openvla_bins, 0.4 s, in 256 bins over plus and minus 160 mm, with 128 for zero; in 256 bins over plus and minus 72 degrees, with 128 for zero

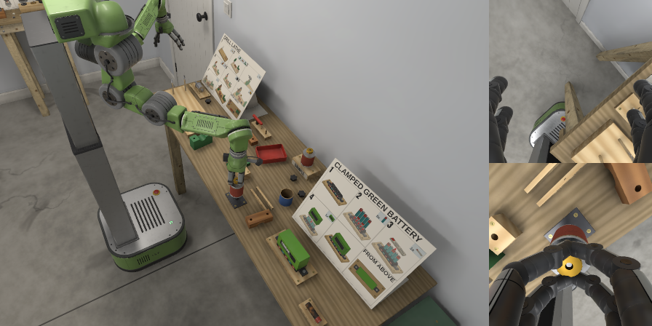R -30 67 1284, -5 68 73, -15 72 -68, 0, tips 20 -2 145, 18 4 145, -18 5 146, -18 -4 145. L -414 -654 1835, 5 53 85, 97 18 -17, 126, tips 18 74 147, 18 -74 147, -18 -74 147, -18 74 147. Base. Camera 1113, 4 -68 -74

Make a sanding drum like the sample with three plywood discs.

127 128 128 126 166 170 0 128 128 128 128 128 128 128 128 128 128 128 128 128 128 128 128 128 128 255 128 128 128 128 128 128 128 128 128 128 128 128 128 128 128
